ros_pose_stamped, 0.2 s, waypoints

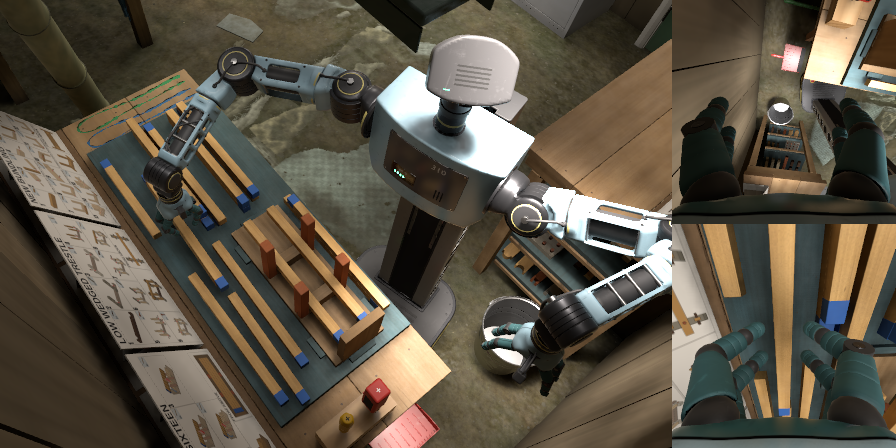R 450 -487 104, 0 0 -100, -97 26 0, 39, tips 19 -27 131, 19 27 131, -19 27 131, -19 -27 131. L 331 380 373, 0 0 -100, -5 -100 0, 112, tips 19 66 131, 19 -66 131, -19 -66 131, -19 66 131. Base. Camera 821 243 1414, -42 -27 -87, -61 79 5
right_pose: {position: {x: 0.4500, y: -0.4867, z: 0.1036}, orientation: {x: -0.608, y: 0.794, z: 0.002, w: 0.001}}
right_gripper: {position: 0.0386}
right_thumb: {thumb_x: 0.0186, thumb_y: -0.0273, thumb_z: 0.1307}
right_index: {index_x: 0.0186, index_y: 0.0275, index_z: 0.1310}
right_middle: {middle_x: -0.0186, middle_y: 0.0273, middle_z: 0.1314}
right_ring: {ring_x: -0.0186, ring_y: -0.0270, ring_z: 0.1312}
left_pose: {position: {x: 0.3315, y: 0.3800, z: 0.3726}, orientation: {x: -1.000, y: 0.026, z: 0.000, w: 0.001}}
left_gripper: {position: 0.1117}
left_thumb: {thumb_x: 0.0186, thumb_y: 0.0661, thumb_z: 0.1311}
left_index: {index_x: 0.0186, index_y: -0.0660, index_z: 0.1311}
left_middle: {middle_x: -0.0186, middle_y: -0.0660, middle_z: 0.1311}
left_ring: {ring_x: -0.0186, ring_y: 0.0661, ring_z: 0.1310}
base: {forward: 0.0000, left: 0.0000, turn_left: 0.000}

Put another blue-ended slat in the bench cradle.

right_pose: {position: {x: 0.4506, y: -0.4862, z: 0.0939}, orientation: {x: -0.608, y: 0.794, z: 0.001, w: 0.001}}
right_gripper: {position: 0.0392}
right_thumb: {thumb_x: 0.0186, thumb_y: -0.0282, thumb_z: 0.1306}
right_index: {index_x: 0.0186, index_y: 0.0282, index_z: 0.1306}
right_ring: {ring_x: -0.0186, ring_y: -0.0279, ring_z: 0.1311}
left_pose: {position: {x: 0.3317, y: 0.3799, z: 0.3725}, orientation: {x: -1.000, y: 0.026, z: 0.000, w: 0.001}}
left_index: {index_x: 0.0186, index_y: -0.0661, index_z: 0.1310}
left_middle: {middle_x: -0.0186, middle_y: -0.0661, middle_z: 0.1310}
left_ring: {ring_x: -0.0186, ring_y: 0.0660, ring_z: 0.1311}
base: {forward: 0.0000, left: 0.0001, turn_left: 0.000}
